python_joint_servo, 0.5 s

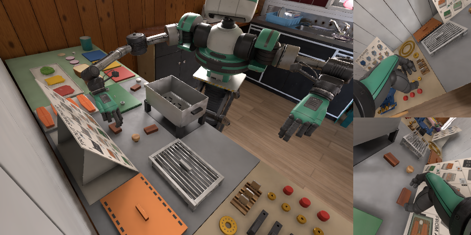R joints 86 40 -79 51 116 -72 -72, 624 -248 58, 0 1 -100, 24 97 1, 56, tips 15 11 124, 23 83 125, 6 82 125, -10 40 66, -22 39 60. L joints 89 91 -64 109 93 -70 4, 474 400 235, 0 1 -100, -97 26 0, 30, tips 15 -24 124, 24 -69 125, 6 -69 125, -10 -40 66, -21 -39 59. Torso joints 229. Base. Camera 1038 291 638, -67 -36 -65, -52 85 7
right.servo_j([1.494, 0.697, -1.383, 0.891, 2.033, -1.261, -1.265])
right.gripper.move(0.056)
right.move_thumb(0.015, 0.011, 0.124)
right.move_index(0.023, 0.083, 0.125)
right.move_middle(0.006, 0.082, 0.125)
right.move_ring(-0.010, 0.040, 0.066)
right.move_little(-0.022, 0.039, 0.060)
left.servo_j([1.561, 1.591, -1.116, 1.908, 1.627, -1.217, 0.068])
left.gripper.move(0.030)
left.move_thumb(0.015, -0.024, 0.124)
left.move_index(0.024, -0.069, 0.125)
left.move_middle(0.006, -0.069, 0.125)
left.move_ring(-0.010, -0.040, 0.066)
left.move_little(-0.021, -0.039, 0.059)
torso.move(0.229)
base.move(0.000, 0.000, 0.000)

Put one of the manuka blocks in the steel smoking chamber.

right.servo_j([1.493, 0.696, -1.383, 0.887, 2.033, -1.262, -1.267])
right.move_middle(0.006, 0.083, 0.125)
right.move_little(-0.021, 0.039, 0.060)
left.servo_j([1.560, 1.589, -1.116, 1.908, 1.626, -1.218, 0.068])
base.move(0.001, 0.000, 0.000)
